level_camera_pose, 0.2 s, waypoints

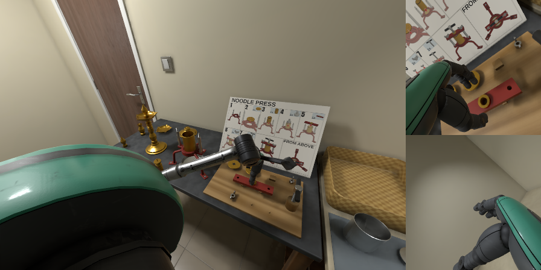R 545 143 -230, 12 -11 99, 97 -21 -14, 96, tips 15 -12 123, 21 106 124, 4 106 125, -13 107 122, -28 104 102. L 161 438 383, 0 100 0, -50 0 -86, 55, tips 15 -12 124, 23 -82 126, 6 -82 125, -10 -40 66, -21 -39 59. Base. Head 52 29. Camera 520, -4 53 84, 100 8 0
R636536192512489599597479486096t500500500i500500500m500500500r500500500l500500500 L540610346500600500450500414055t500500500i500500500m500500500r500500500l500500500 B500500500 E500500

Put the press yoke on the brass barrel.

L540617346501600500450501414039t501491499i500504500m500505500r500500499 E497501
